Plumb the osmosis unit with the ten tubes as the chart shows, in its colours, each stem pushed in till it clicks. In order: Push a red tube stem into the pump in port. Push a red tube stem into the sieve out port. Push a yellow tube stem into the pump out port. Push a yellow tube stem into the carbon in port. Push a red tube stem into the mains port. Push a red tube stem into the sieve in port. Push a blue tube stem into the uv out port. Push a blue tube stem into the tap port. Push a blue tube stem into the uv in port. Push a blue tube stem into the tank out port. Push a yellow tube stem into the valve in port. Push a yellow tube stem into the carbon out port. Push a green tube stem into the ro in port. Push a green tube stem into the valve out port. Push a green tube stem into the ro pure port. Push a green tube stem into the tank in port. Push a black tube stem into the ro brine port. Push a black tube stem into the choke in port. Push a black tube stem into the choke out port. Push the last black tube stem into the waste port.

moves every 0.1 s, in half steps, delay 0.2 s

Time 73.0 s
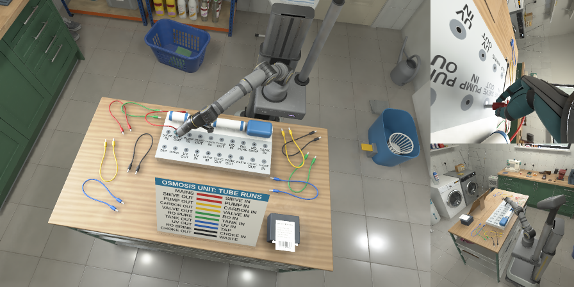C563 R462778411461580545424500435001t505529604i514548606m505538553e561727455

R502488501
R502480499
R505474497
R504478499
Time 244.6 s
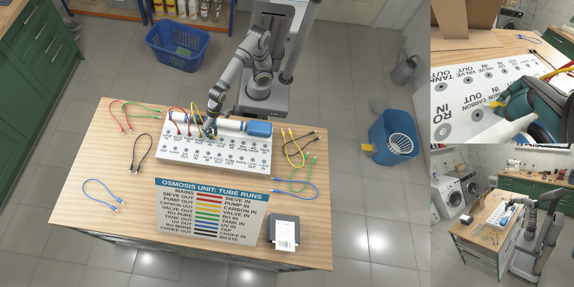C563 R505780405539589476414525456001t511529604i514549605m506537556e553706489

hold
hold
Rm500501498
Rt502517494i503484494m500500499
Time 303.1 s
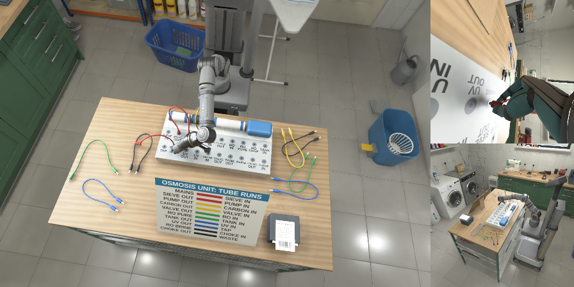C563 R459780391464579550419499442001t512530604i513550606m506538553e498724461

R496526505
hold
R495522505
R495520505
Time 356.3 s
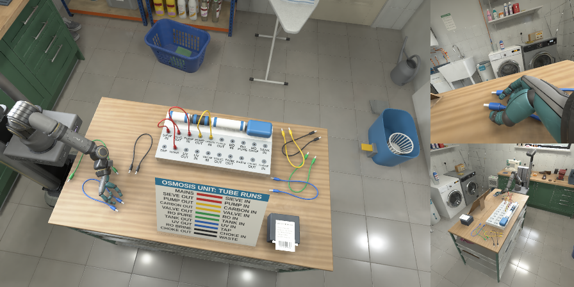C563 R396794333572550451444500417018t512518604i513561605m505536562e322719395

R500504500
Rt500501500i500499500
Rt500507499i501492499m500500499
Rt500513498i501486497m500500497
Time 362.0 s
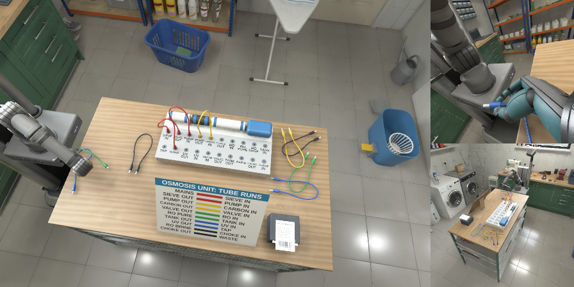C563 R331783382415552500513521597002t509529604i515548604m505538553e313715392

R581486587522562488500
R586482585522562488500
R592476578522562490500
R597468569521562491500
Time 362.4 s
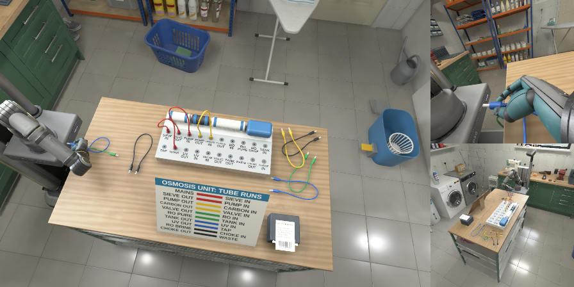C563 R344780399426555538549507587002t509529604i515548604m505538553e311714393

R599456555521560491500
R600442537521558491500
R597430517521558493500
R593422495521558493500
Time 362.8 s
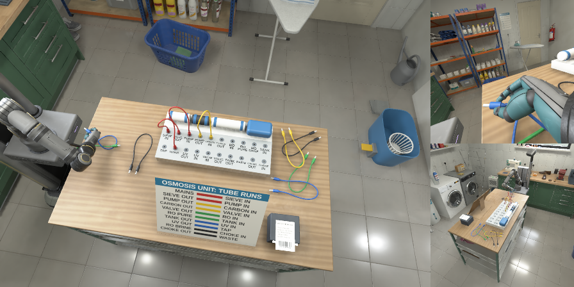C563 R362774411448552568577494564002t509529604i515548604m505538553e309712395

R586414476518556495500
R577410462518556495500
R569408449518554497500
R561406438518554497500t505521491i502482492
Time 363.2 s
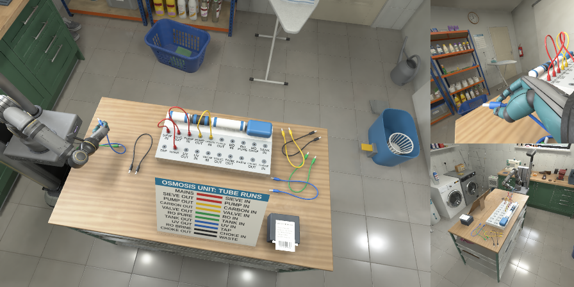C563 R379760411476544587593486533002t509529604i515548604m505538553e306710396

R555406432517554499500
R550406427516554501500
R545408423516552501500
R539410420514552502500
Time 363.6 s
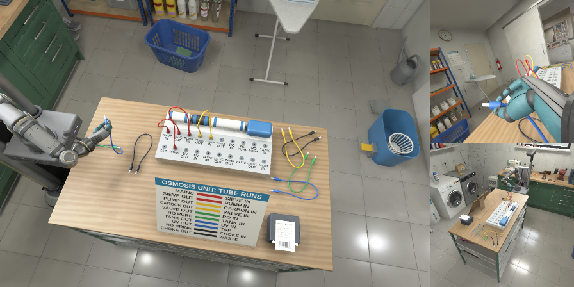C563 R391743401506534594599483500001t509529603i516548604m505538553e302708398

R538412417514552502500
R534410416513552504500
R533410414512552503500
R529410413512550503500
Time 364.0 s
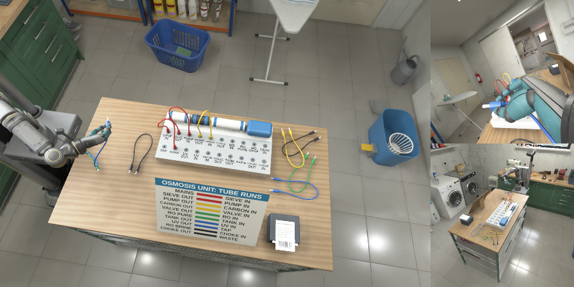C563 R399727386534526590594486469001t508530603i516549605m505538553e299707400

R530412411510550503500
R528414408511550505500
R526420416509546505500t507519493i501481491
R516446442505532504500
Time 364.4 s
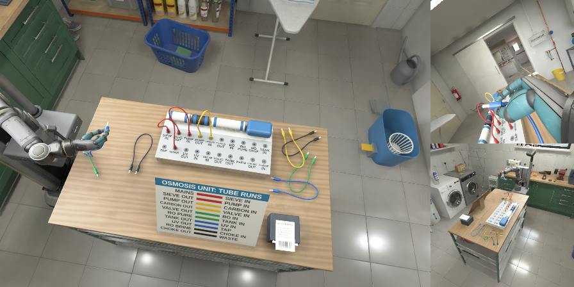C563 R405711371559521578581491442001t508530603i516549605m505538553e298707401

hold
hold
R502498501t504515495i502488495
Rt503509498i501493498
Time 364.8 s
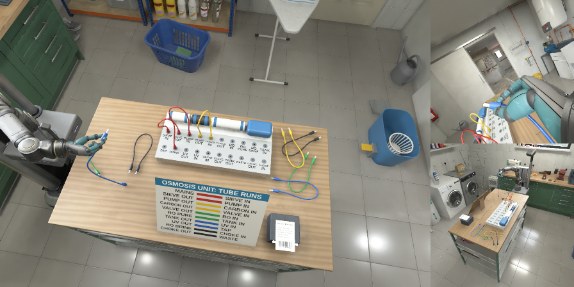C563 R408702361571520568570495429002t510529604i513548604m505538553e299707400

hold
hold
hold
R502502501
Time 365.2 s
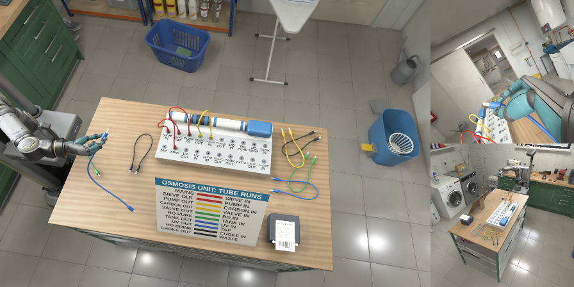C563 R408702361571520568570495428003t510528604i513550605m505538553e299707400

hold
R502502501t501509497i502491497
hold
hold
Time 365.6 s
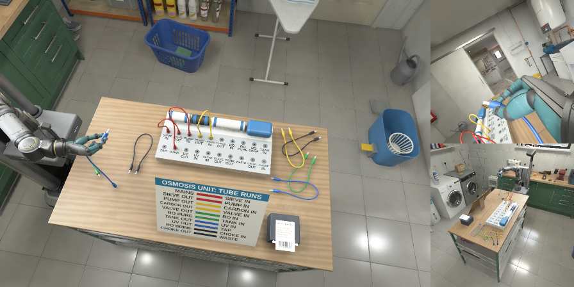C563 R408702361571520568570495428003t511528604i513550605m505538553e299707400

R509470467503516503500
R516442438505530505500t500509497
R519428420507534506500
R516436428505528504500t500511496i501489496
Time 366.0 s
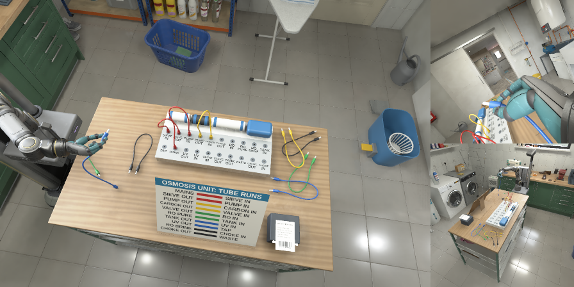C563 R409700359574520565566496425003t511528604i514550605m505538553e300708399

R514450442504518501500t501513496i501487495
R512460458t502515495i502485494
R508476473500504500500t503517493i503483492
R503490488500502500500t504519492i504481491
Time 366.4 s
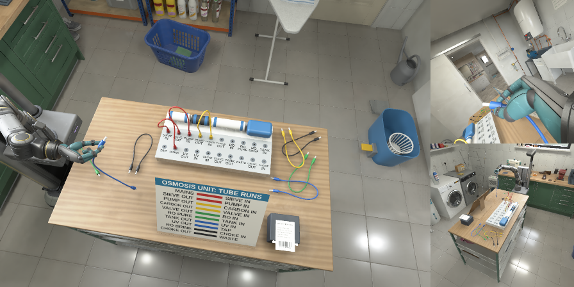C563 R412689346582521553554500416002t508529604i513549605m505538553e307712393

Rt505520492i503481491
Rt505514495i502488495
Rt505508498i501493498
hold
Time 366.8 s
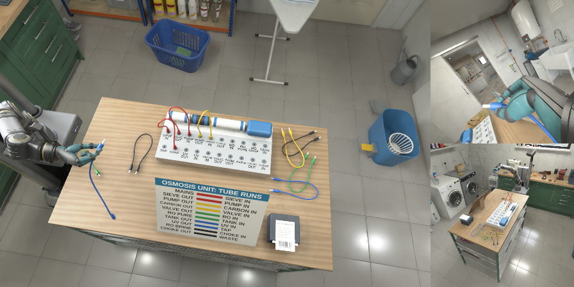C563 R412687344583521552553500415001t506529603i514548604m505538553e309713391

hold
hold
hold
hold
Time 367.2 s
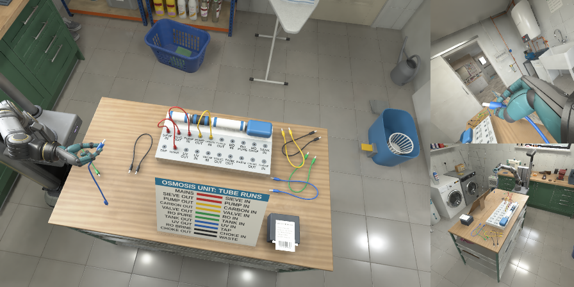C563 R413687344583521552553500415003t509528604i513549605m505538553e309713391

hold
hold
Rt501509497
hold
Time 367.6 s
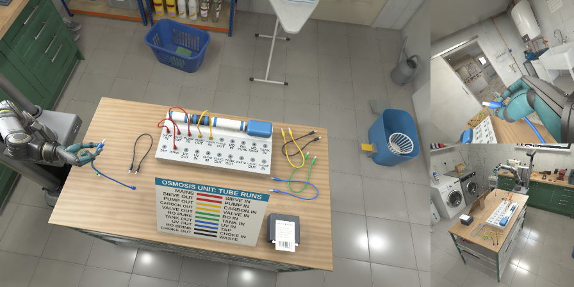C563 R413687344583521552553500415003t509528604i513549605m505538553e309713391

hold
hold
hold
hold
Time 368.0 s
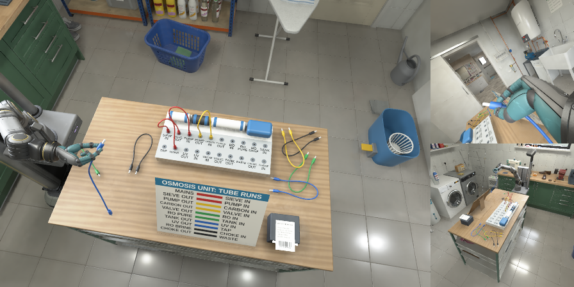C563 R413687344583521552553500415003t508528603i513549605m505538553e309713391

B500501500
B497506500
B492516500
B485528500
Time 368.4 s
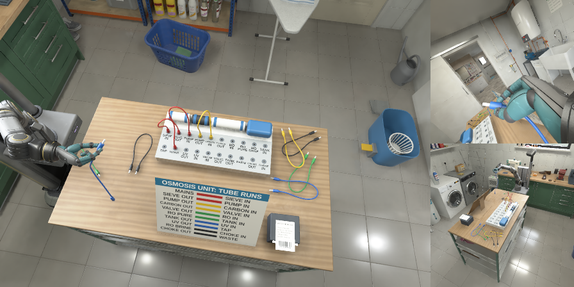C563 R413687344583521552553500415003t508528603i513549605m505538553e308713392

B480540500
B476549500
B473556500
B470560500
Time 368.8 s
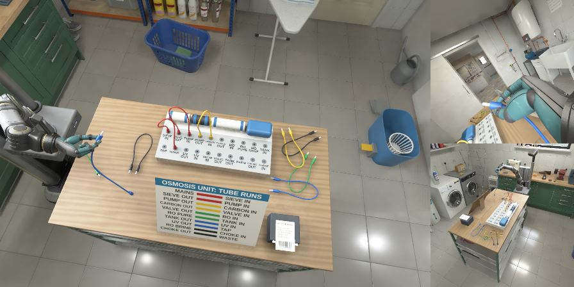C563 R408687357583521552553500415003t508528603i513549605m505538553e304713407

Rt501508498i502491497 B468563500
B468563500
B469561499
B472556499
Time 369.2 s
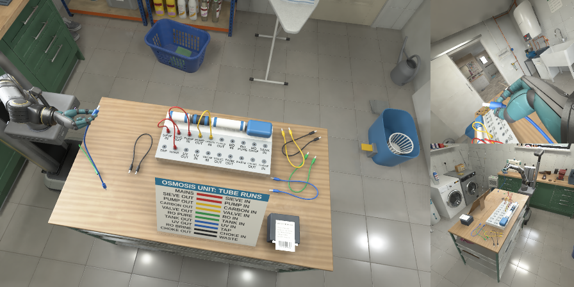C563 R400687382583521552553500415003t508528603i514549605m505538553e295713433

Rt502510498 B475549500
B480541500
B485531500
B491519500
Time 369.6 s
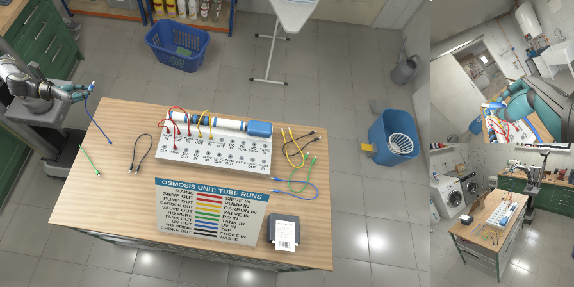C563 R393687406583521552553500415002t507528604i515548605m505538553e288713455

B496508500
B500504497
B503506493
B504512489
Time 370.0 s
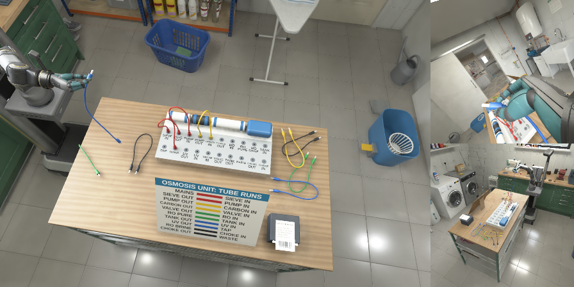C563 R390687413583521552553500415002t507528604i515548605m505538553e287713460

B506517484
Rt504509497 B507522479
B509527475
B511532471
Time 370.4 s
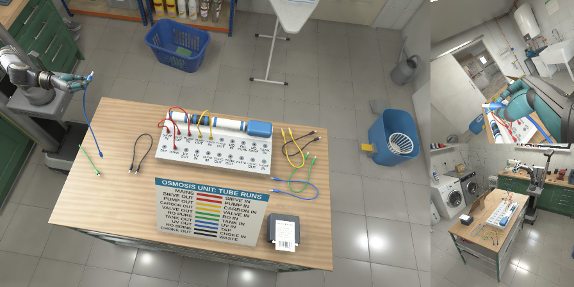C563 R390687412585521549550500414002t507528604i515548605m505538553e289713464

B513537467
B515541462
B516544458
B517548454
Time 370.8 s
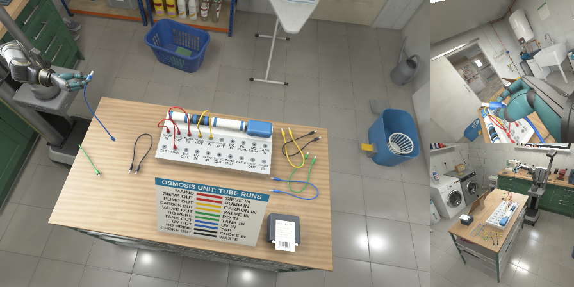C563 R391687412588521542543500410002t508528604i515548605m505538553e294713473

B519552451
B521556448
B522559445
B523562442
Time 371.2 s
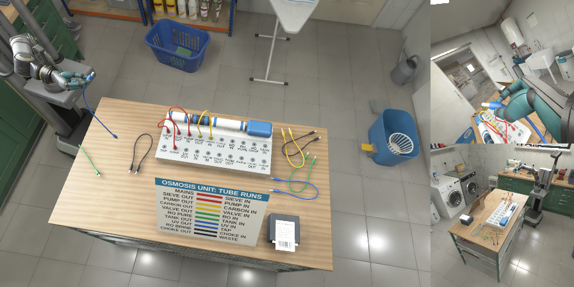C563 R390687413593521530531500405002t508528604i515548605m505538553e303713486

B524565439
B526568436
B527570434
B527572433
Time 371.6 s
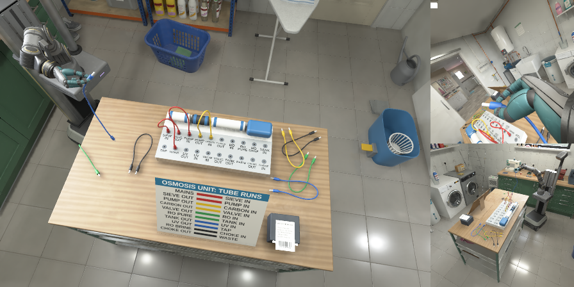C563 R391687413597521515515500401002t508528604i515548605m505538553e317713500

B528573431
B529575430
B530576429
B529576428
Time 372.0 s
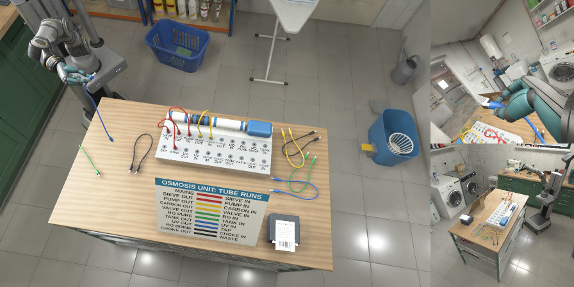C563 R391687414598521496496500400002t508528604i515548605m505538553e335713512

B530576427
B530577427
B530577428
B529576428
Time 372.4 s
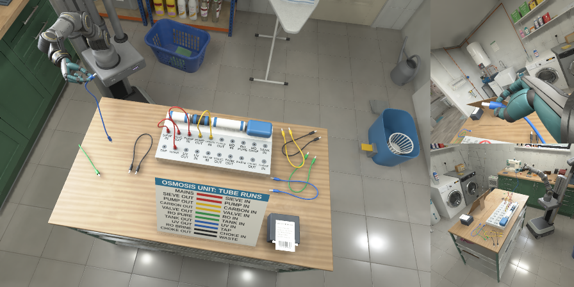C563 R391687414595521477477500403002t508528604i515548605m505538553e356713522

Rt504510497i500492497 B529575429
B529575430
B528573432
B527571433
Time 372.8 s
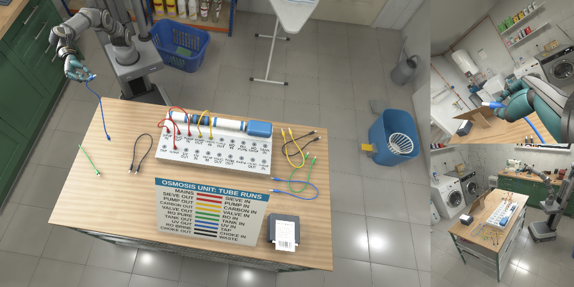C563 R392687414589521459458500409002t508528604i514548605m505538553e378713527

B526569435
B525567437
B524564439
B523561442
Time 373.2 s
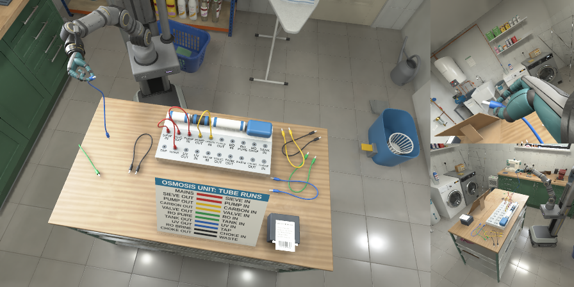C563 R393687414580521443442500419003t509528604i513549605m505538553e399713528

B522558445
Rt501510497 B520555449
B519552452
B517548456
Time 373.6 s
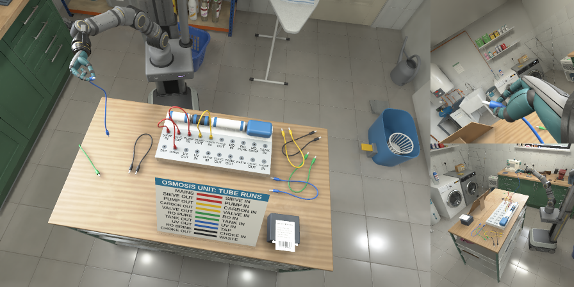C563 R393687414570521431430500429003t509528604i513549605m505538553e417713525

B516544459
B514539463
B512535467
B510530472
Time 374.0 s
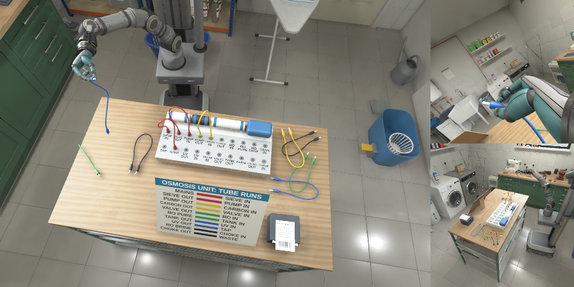C563 R393687414561521423422500438002t508528604i513549605m505538553e430713522

B509526476
B507521481
B505516485
B504511490
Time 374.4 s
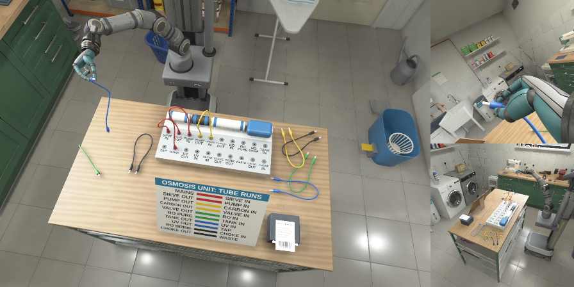C563 R393687414555521419417500444002t508528604i513549605m505538553e438713519

B502506494
B503505498
B508511500
B517523500
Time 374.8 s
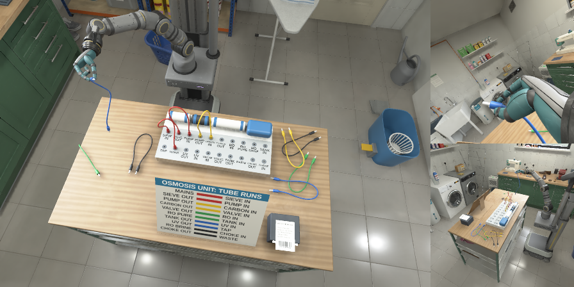C563 R393687413553521418416500446002t508528604i513549605m505538553e440713518

B525536500
B532545500
B536551500
B538552499
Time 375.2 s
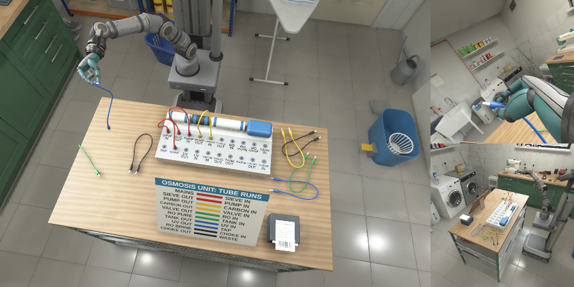C563 R402687406553521418416500446002t508528604i513549605m505538553e451713507

B537551499
B533545500
B526537500
B518525500
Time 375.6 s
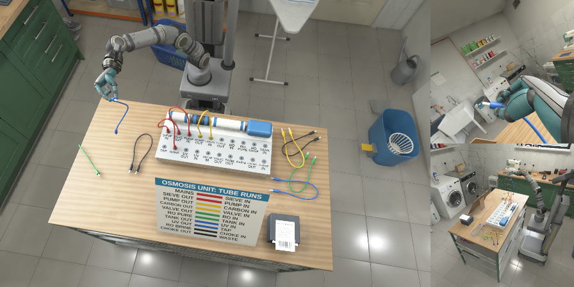C563 R420687388553521418416500446002t508528604i513549605m505538553e468713490

B509513500
hold
hold
hold
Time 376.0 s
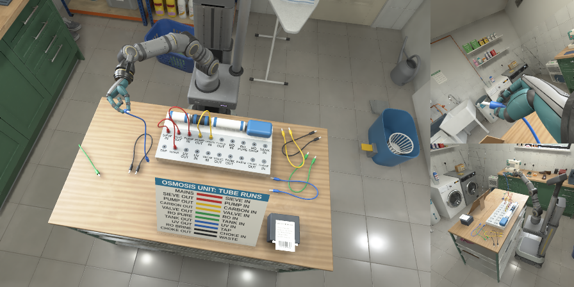C563 R428687380553521418416500446002t508528604i513549605m505538553e474713484

hold
hold
Rt501509498i502491497
hold
